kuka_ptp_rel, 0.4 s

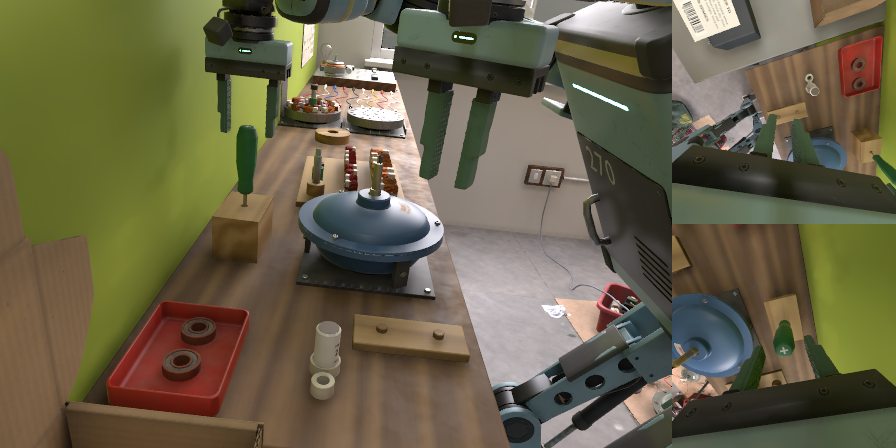R joints 132 1 -97 46 -76 94 -43, 636 -37 197, 0 0 -100, 100 -4 0, 55. L joints 154 60 -100 122 -65 97 122, 399 268 258, 1 -1 -100, 87 -50 1, 22. Torso joints 374. Base. Camera 484 689 387, 1 -91 -42, -99 -5 9

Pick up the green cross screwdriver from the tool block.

R: PTP_REL {A1 -2.85, A2 0.87, A3 -3.61, A4 2.98, A5 0.10, A6 -4.93, A7 1.75}
